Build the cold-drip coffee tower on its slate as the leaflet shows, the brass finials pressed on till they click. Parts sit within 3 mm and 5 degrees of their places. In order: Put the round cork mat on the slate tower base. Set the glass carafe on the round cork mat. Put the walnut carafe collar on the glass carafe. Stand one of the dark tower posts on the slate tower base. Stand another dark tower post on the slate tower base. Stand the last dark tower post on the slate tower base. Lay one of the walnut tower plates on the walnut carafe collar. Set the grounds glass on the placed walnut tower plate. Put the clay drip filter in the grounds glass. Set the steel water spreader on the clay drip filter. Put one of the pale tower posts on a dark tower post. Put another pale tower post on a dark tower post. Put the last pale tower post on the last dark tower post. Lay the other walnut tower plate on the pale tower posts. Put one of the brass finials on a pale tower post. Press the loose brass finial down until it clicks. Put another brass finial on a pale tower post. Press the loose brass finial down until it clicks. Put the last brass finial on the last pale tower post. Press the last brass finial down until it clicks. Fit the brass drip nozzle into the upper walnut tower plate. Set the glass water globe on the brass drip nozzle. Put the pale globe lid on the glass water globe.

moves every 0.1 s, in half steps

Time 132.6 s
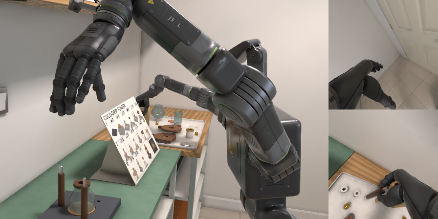C513 R475613714497600501408496539015t515531625i524561626m506560625r490540566l478539559e558576656 L465529396500600500544500590096t515512623i521394624m504394625r487393622l472396602e541526414

Rm500495500
R501496496t501505499i499497499m500499499
Rt501513496i499493498m500497497r500500498l501500498
Rt501517495i499492498m500495497r500500497
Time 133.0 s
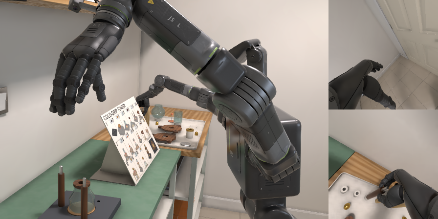C513 R475613714497600501408496539013t515532624i524561625m506558625r490540565l479539559e558576656 L465529396500600500544500590096t515512623i521394624m504394625r487393622l472396602e541526414

R503490499i499492498m500494497l501500497
R503478499r500500497
R501460496i498491497r500500497l501500497
R501444496
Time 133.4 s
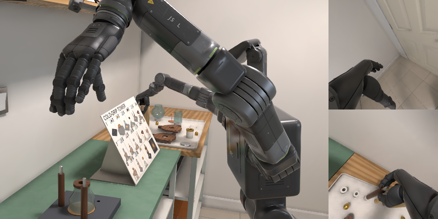C513 R475609714496600501408496539012t515533624i524561625m506558625r490540561l479539556e557575656 L465529396500600500544500590096t515512623i521394624m504394625r487393622l472396602e541526414

R511432483t502515495m500493497r500500497l500500498
R524422460501498498500l500500498
R541424439t502516495i498491497r500501497
R551436419t502518494i498490497m499492497l500501498
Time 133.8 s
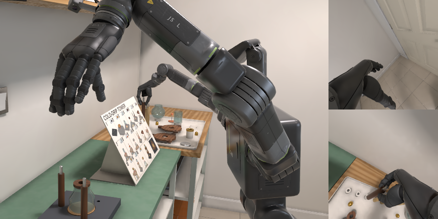C513 R479595707497600502408497538012t515533624i524561625m507558625r490540558l479539553e563574657 L465529396500600500544500590096t515512623i521394624m504394625r487393622l472396602e541526414

R558450407t503520493i498488496m499491496e583518509
R560462401498498499500r500501499l500501499e575524506
R561470397l500501499e568528501
R561476397r500501499e563526499
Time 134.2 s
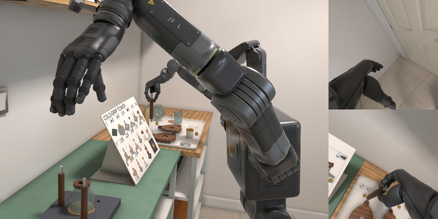C513 R490587688497600502407496538011t515533624i524560625m506557625r490542557l478541551e579578658 L466529396500600500544500590096t515512623i521394624m504394625r487393622l472396602e541526415

R563480398498496499500e559524497
R563482398e550522494
R560482395
R555482393496498499500
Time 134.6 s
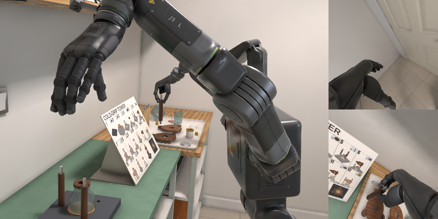C513 R503583668496600503407496537011t515533624i524560625m506557625r490542556l478541551e590583657 L466529396500600500544500590096t515512623i521394624m504394625r487393622l472396602e541526414

R545480389
R538480386498496499500
R529480382e483496504
R520478383e460490508
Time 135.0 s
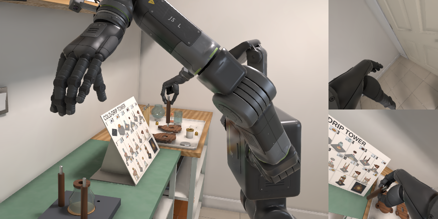C513 R511580645496600502407495535011t515533624i524560625m506557625r490542556l478541551e592583657 L466529396500600500544500590096t515512623i521394624m504394625r487393622l472396602e541526414

R507478383497498497500
R495478382497496497500
R484478382
R475478383498496499500
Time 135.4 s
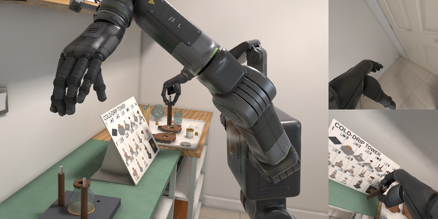C513 R511575622496600502406496534011t515533624i524560625m506557625r490542556l478541551e577577658 L466529396500600500544501590096t515512623i521394624m504394625r487393622l472396602e541526414

R465480386
R457480391e377436474
R450478390498498499500t502520493m500493497r499501500l500501500e378432461
R449478394500496500500e394428452
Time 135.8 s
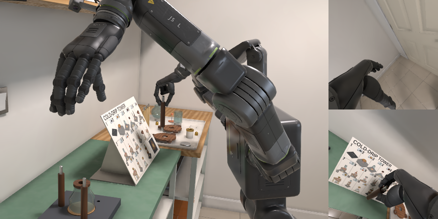C513 R502571599497600501406496533011t515533624i524560625m506557625r490542556l478541551e552564654 L466529396500600500544501590096t515512623i521394624m504394625r487393622l472396602e541526414

R448480396e412424446
R447478398500498500500e431414441
R449478399e443410433
R449480399499498502500e454410426
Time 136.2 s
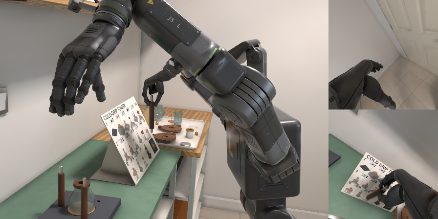C513 R491567578498600502405497531011t515533624i524560625m506557625r490543556l478542551e536547641 L465529396500600500544500590096t515512623i521394624m504394625r487393622l472396602e541526414

R449478399e451426421
R447478398e445442414
R447480400497498501500e442460411
R447478400497496501500e446466406
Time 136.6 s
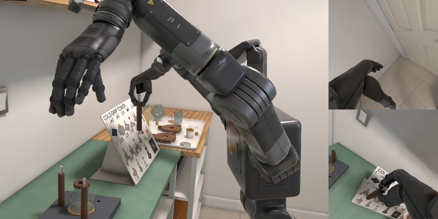C513 R480564556497600502405497530011t515533624i524560625m506557625r490543556l478542551e525534623 L465529395500600500544500590096t515512623i521394624m504394625r487393622l472396602e541526414

R449480401e452472404
R447480398
R449482399499498502500
R449484399
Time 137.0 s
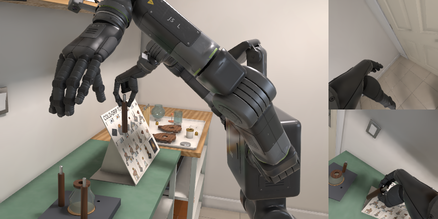C513 R468560535497600501404497529011t515533624i524560625m506557625r490543556l478542551e515529603 L465529395500600500544500590096t515512623i521394624m504394625r487393622l472396602e541526414

R447492400499496502500
R446502402e477502394
R453522411e479510404
R463542425499498502500e479522423
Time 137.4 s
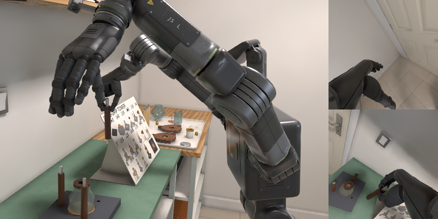C513 R457561514498600501404497527011t515533624i524560625m506557625r490543556l478542551e510529581 L465529395500600500544500590096t515512623i521394624m504394625r487393622l472396602e541526414

R474568451e476534456
R487594478e475540488
R497610497e469554509
R502614505
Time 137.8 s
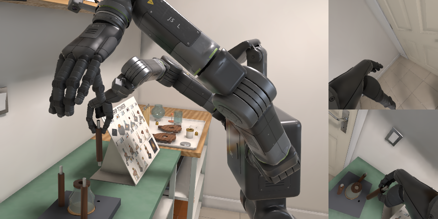C513 R454579507497600501404497526011t515533624i524560625m506557625r490543556l478542551e504537576 L465529395500600500544500590096t515512623i521394624m504394625r487393622l472396602e541526414

R503610503
R504602501
R504582501
R503558503e491524501
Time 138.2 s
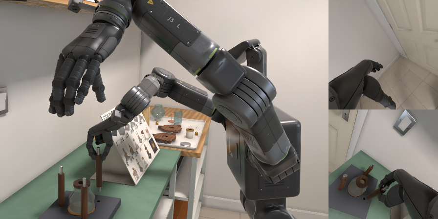C513 R454600507497600501404497526011t515533624i524560625m506557625r490543556l478542551e499548578 L465529395500600500544500590096t515512623i521394624m504394625r487393622l472396602e541526414

R501532503
R501516503
R501506503
Rt503519493i497487495
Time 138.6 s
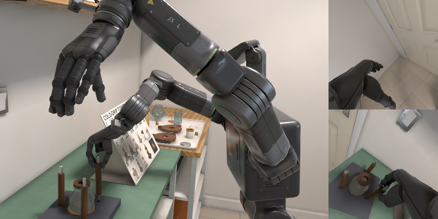C513 R454605507497600501404496526011t515533624i524560625m506557625r490543556l478542551e499549578 L465529395500600500544500590096t515512623i521394624m504394625r487393622l472396602e541526414

hold
hold
hold
hold
R502498505
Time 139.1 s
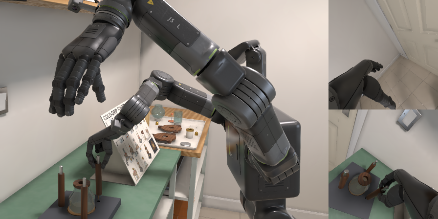C513 R454606507497600501404497526011t515533624i523560625m506557625r490543556l478542551e499549578 L465529395500600500544500590096t515512623i521394624m504394625r487393622l472396602e541526414

hold
R502498505
hold
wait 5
R502500501
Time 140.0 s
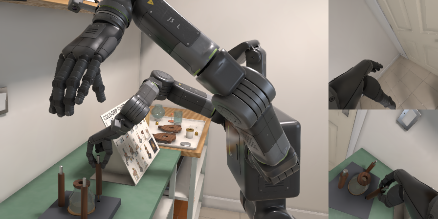C513 R454606508497600501404497527011t515533624i523560625m506557625r490543556l478542551e499550578 L465529395500600500544500590096t515512623i521394624m504394625r487393622l472396602e541526414

R498502499
R498504499
R500506500
R502506501
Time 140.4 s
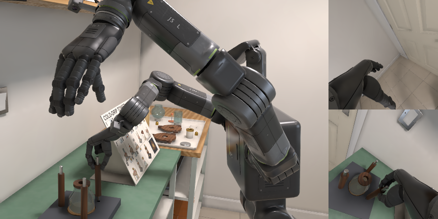C513 R453607507497600501404497527011t515533624i523560625m506557625r490543556l478542551e498550578 L465529395500600500544500590096t515512623i521394624m504394625r487393622l472396602e541526414

R501506503
R501506503
R501508503
R502508501
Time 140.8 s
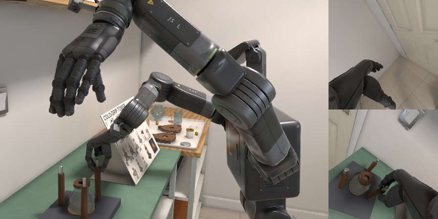C513 R453609507497600501404496527011t515533624i523560625m506557625r490543556l478542551e498551578 L465529395500600500544500590096t515512623i521394624m504394625r487393622l472396602e541526414

R504508501
R504510501
R501510503
R501508503
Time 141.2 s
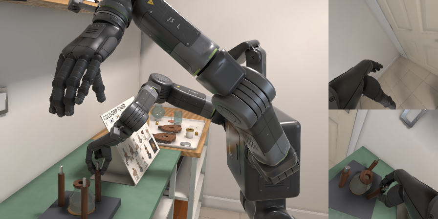C513 R453611507497600501404497526011t515533624i523560625m506557625r490543556l478542551e498553577 L465529395500600500544500590096t515512623i521394624m504394625r487393622l472396602e541526414

R501504503
R501502503
hold
hold
Rt501510498i499493498m500497499
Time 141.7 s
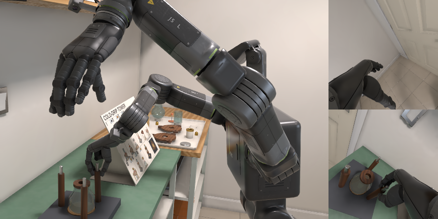C513 R453612507497600501404496527011t515533624i523560625m506557625r490543556l478542551e497553578 L466529395500600500544500590096t515512623i521394624m504394625r487393622l472396602e541526414

R504498501t500500501i500499500m500499500
Rt500499500i500501500m500501500
Rt500499499i500502500m500502500
R501498503t500499499i500502500m500503500
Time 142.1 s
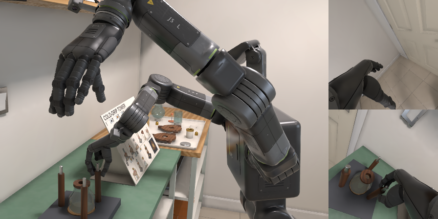C513 R453612507497600501404497527016t515530624i524562626m506559625r490543556l478542551e497553578 L465529395500600500544500590096t515512623i521394624m504394625r487393622l472396602e541526414

Rt500498500i500503500m500503500
Rt500496500i500504500m500507500r500499502l501498502
Rt500497500r500498506l500499503
Rr500499505l501498506
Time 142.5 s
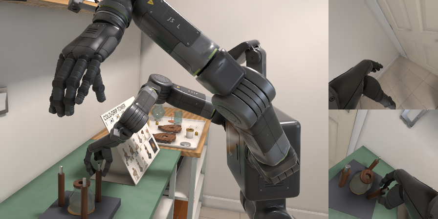C513 R453612507497600501404497526024t514527624i524566626m507566625r490541560l478541553e497553578 L465529395500600500544500590096t515512623i521394624m504394625r487393622l472396602e541526414

Rl500500504
R501490503r500500502l500500502
R502478501r500500502l500500502
R502458501t501495500i500506499m500506500
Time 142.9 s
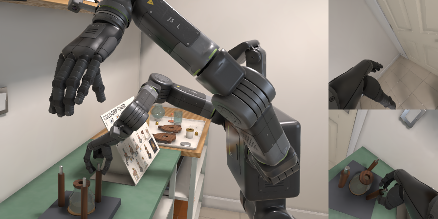C513 R453610507497600501404497526025t515526624i524567626m507567625r490541563l478540557e498553578 L465529395500600500544500590096t515512623i521394624m504394625r487393622l472396602e541526414

R502434501t501489500i500511499m500511500r500500502e513466501
R501410503t500485500i500515500m500515500l501500501e517454496
R501392503r500500502e520450497
R503388503r500499501e520454493
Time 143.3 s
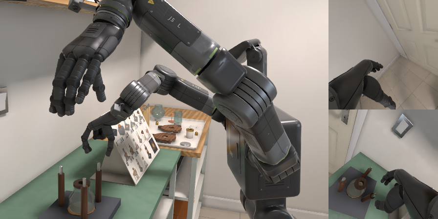C513 R453591507497600501404496527055t515512624i524582625m507582625r490541565l479540559e501544578 L466529395500600500544500590096t515512623i521394624m504394625r487393622l472396602e541526414

R502386505i500502500l500499501e522456493
R507396522499498502500r500499501e522458511
R515416549499492502500e519468544
R523440580500488500500e520478581
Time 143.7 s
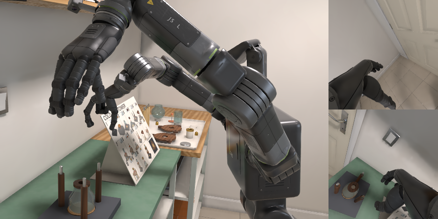C513 R455572513496600501403496523057t515511624i524583625m507583625r490540566l478539560e505536581 L465529395500600500544500590096t515512623i521394624m504394625r487393622l472396602e541526414

R527466601501486498500e522492603
R531482613501484498500e525506617
R532498616501484498500e531516619
R531504613500484500500
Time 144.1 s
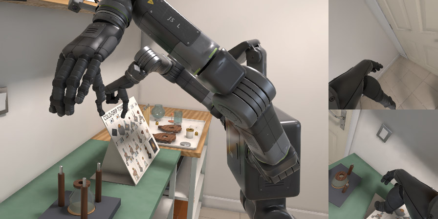C513 R461569536496600501401496512057t515511624i524583625m507583625r490540566l478539560e511536605 L465529396500600500544500590096t515512623i521394624m504394625r487393622l472396602e541526414

R533510614500484500500
R533512614501484498500
R530512615501484498500
R531514613501484498500e567544597
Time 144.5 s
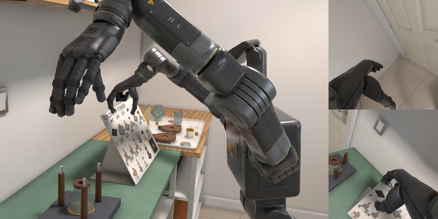C513 R467572559496600500400496501057t515511624i524583625m507583625r490540566l478539560e521544628 L465529395500600500544500590096t515512623i521394624m504394625r487393622l472396602e541526414

R530514615501484498500e577548594
R531512613501484498500e579550582
R531514613499484497500
R532514611500484500500
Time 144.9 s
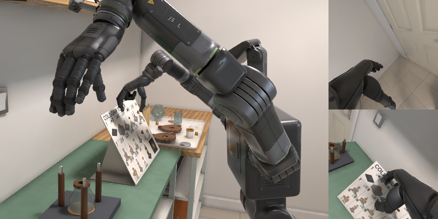C513 R473575583497600499401497489057t515511624i524583625m507583625r490540566l478539560e538555646 L466529396500600500544500590096t515512623i521394624m504394625r487393622l472396602e541526414

R532512611500484500500
R531512613501484498500
R531512613501484498500
R531512613500484500500
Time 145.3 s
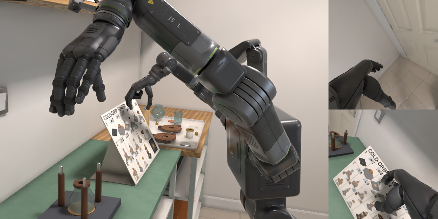C513 R479578606497600499403497478057t515511624i524583625m507583625r490540566l478539560e555567655 L465529396500600500544500590096t515512623i521394624m504394625r487393622l472396602e541526414

R531512613500484500500
R531514613500484500500
R530514610503484499500
R530512610503484499500
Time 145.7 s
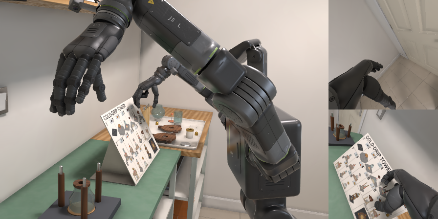C513 R485581629498600499406498467057t515511624i524583625m507583625r490540566l478539560e570575658 L466529396500600500544500590096t515512623i521394624m504394625r487393622l472396602e541526414

R530512610500484500500
R530512610500484500500e530520501
R532512611503484499500e517516500
R529514612503482499500e508510501
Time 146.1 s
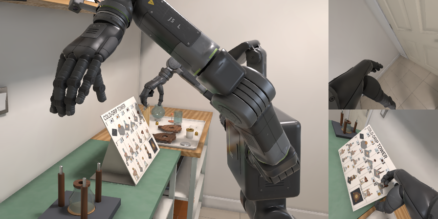C513 R492584652498600499410498456057t515511624i524583625m507583625r490540566l478539560e576579658 L466529396500600500544500590096t515512623i521394624m504394625r487393622l472396602e541526414

R528514610502484501500e502500501
R530520610500484500500e496496500
R531524609503484499500e487492501
R528534603503484499500e480490501
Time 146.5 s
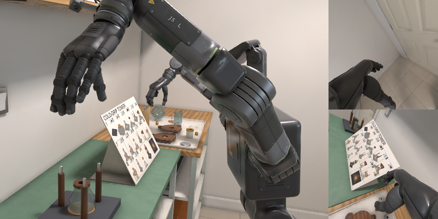C513 R498589675498600498416498446057t515511624i524583625m507583625r490540566l478539560e576578658 L466529396500600500544501590096t515512623i521394624m504394625r487393622l472396602e541526414

R527546601503486499500e477488499
R522564582503488499500e483492500
R517582556503492499500e496500500
R509598531503494499500e510510502
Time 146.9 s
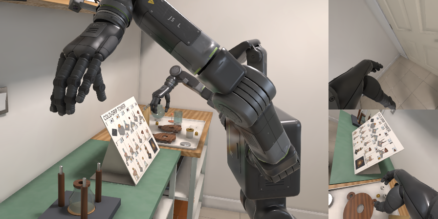C513 R502604690499600498420498440057t515511624i524583625m507583625r490540566l478539560e572577658 L466529396500600500544501590096t515512623i521394624m504394625r487393622l472396602e541526414

R506606513e519516501
R502606501e522514500
R501600496e517510500
R501580496e509508499 Le501500498
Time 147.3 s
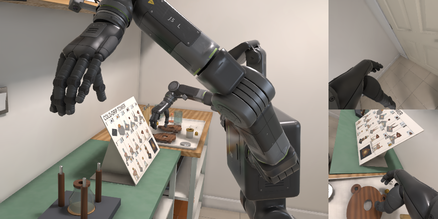C513 R502626691500600499421499439057t515511624i524583625m507583625r490540566l478539560e576579658 L466529396500600500544500590096t515512623i521394624m504394625r487393622l472396602e541526414

R503558499
R501532498
R501518498
R501506498
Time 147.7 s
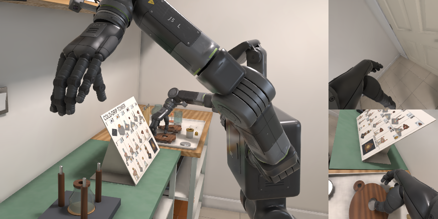C513 R502633691499600499421499439057t515511624i524583625m507583625r490540566l478539560e576580658 L466529396500600500544501590096t515512623i521394624m504394625r487393622l472396602e541526414

R501500498
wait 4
R500496496
hold
R500496496
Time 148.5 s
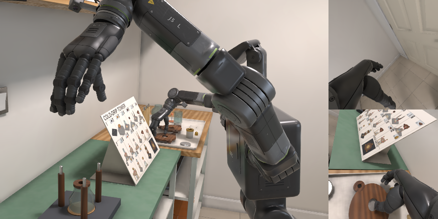C513 R502633691499600499421499439057t515511624i524583625m507583625r490540566l478539560e576580658 L466529396500600500544500590096t515512623i521394624m504394625r487393622l472396602e541526414

hold
hold
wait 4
R501508498
R500518496499502502500
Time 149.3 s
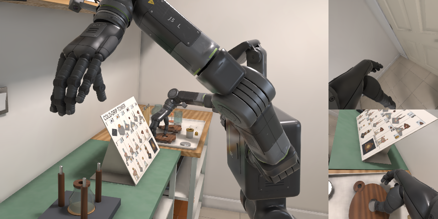C513 R502634691499600499421499439057t515511624i524583625m507583625r490540566l478539560e576580658 L466529396500600500544500590096t515512623i521394624m504394625r487393622l472396602e541526414

R500522496
R501522498t500504500i500497500m500497500
R501516498t500506500i500495500m500495500
R501508498i500495500m500495500
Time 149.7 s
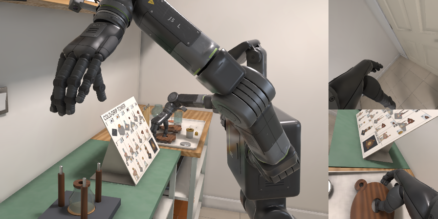C513 R501639691498600499420498440050t515515624i524579625m507579625r490540566l478539560e576580658 L466529396500600500544500590096t515512623i521394624m504394625r487393622l472396602e541526414

Rt500505500i500495500m500495500
Rt500504500i500495500m500495500
Ri500495500m500495500
Rt500499500i500495500m500495500
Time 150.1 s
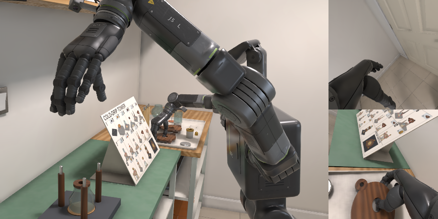C513 R501639691498600499420498440042t515517624i524575626m507574625r490540566l478539560e576580658 L466529396500600500544500590096t515512623i521394624m504394625r487393622l472396602e541526414

Rt501500500i500499500m500499500
Rt501510499i499497499m500497499r500500499l501500499
Rt502520497i499494499m500494498r500500497l501500497
Rt502525495i499490498m499491497
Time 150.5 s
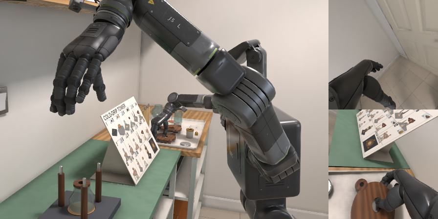C513 R501639691498600499420498440039t515519624i524574625m507573625r490540564l479539558e576580658 L466529396500600500544500590096t515512623i521394624m504394625r487393622l472396602e541526414

Rt501522495i499489498m499490497r500500497l501500497
R501490498t501523494i499486497m499488496r500500497l501501497
R501480498
R501458498r500500497l500500498
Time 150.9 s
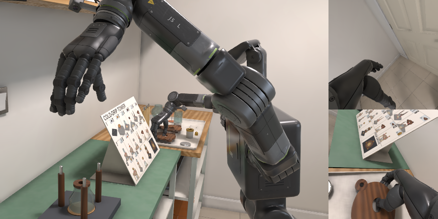C513 R502637691498600499420498440039t515520624i524573625m506573625r490540561l479540555e576580658 L466529396500600500544500590096t515512623i521394624m504394625r487393622l472396602e541526414

R501434498r500501497l500500498
R501410498
R501392498
R499384497i499488498r500501498l500501499
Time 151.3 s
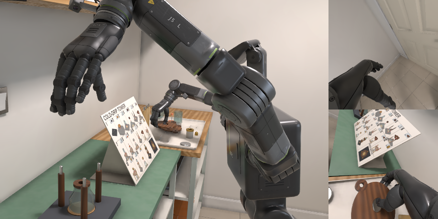C513 R502618691498600499420498440039t514520624i524573625m506573625r490541558l479540553e577579658 L466529396500600500544501590096t515512623i521394624m504394625r487393622l472396602e541526414

R499382497
R501384498
R501382498r500501499l500501499
R499380497
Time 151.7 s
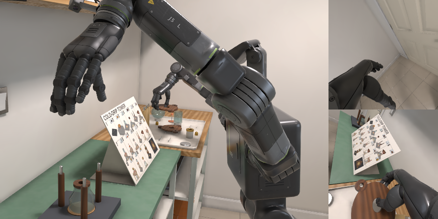C513 R502594691498600498420497440039t514520624i524573626m506573625r490542557l478541551e570576658 L466529396500600500544501590096t515512623i521394624m504394625r487393622l472396602e541526414

R499382497e439450487
R495388490i498487497r499501499e444444485
R492394476e456444485
R487414452
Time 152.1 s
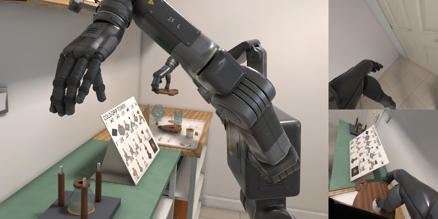C513 R500573688498600498420497440039t514519624i523573625m506573625r490543556l478541551e560566656 L466529396500600500544500590096t515512623i521394624m504394625r487393622l472396602e541526414

R477430422
R469452402
R467470393
R466482388
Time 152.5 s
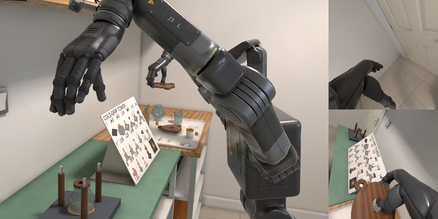C513 R494564668499600499420498440039t514519624i523573625m506573625r489543556l478541551e560566656 L466529396500600500544500590096t515512623i521394624m504394625r487393622l472396602e541526414

R466490388
R466494388
R465496386497498501500
R465498386
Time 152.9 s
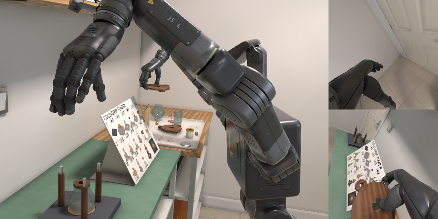C513 R487564646499600499420498439039t514519624i523573625m506573625r489543556l478541551e560568656 L466529396500600500544500590096t515512623i521394624m504394625r487393622l472396602e541526414

R465498386e485488494
R464498387
R466496388
R464498387500498500500
